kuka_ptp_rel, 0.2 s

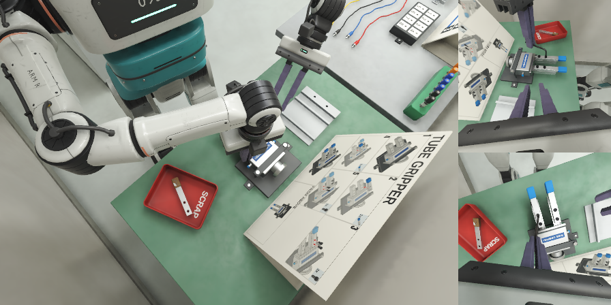R joints 89 1 -87 78 -92 93 -92, 450 60 90, 0 0 -100, 19 98 0, 4. L joints 83 95 -96 135 -79 42 -30, 364 223 93, 33 -58 -74, -87 -49 0, 24. Torso joints 354. Base. Camera 605 -102 703, -28 20 -94, 51 86 3

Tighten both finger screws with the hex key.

R: PTP_REL {A1 -0.11, A2 2.31, A3 0.07, A4 3.21, A5 -0.23, A6 -0.21, A7 8.65}
R: GRIP(0.0)
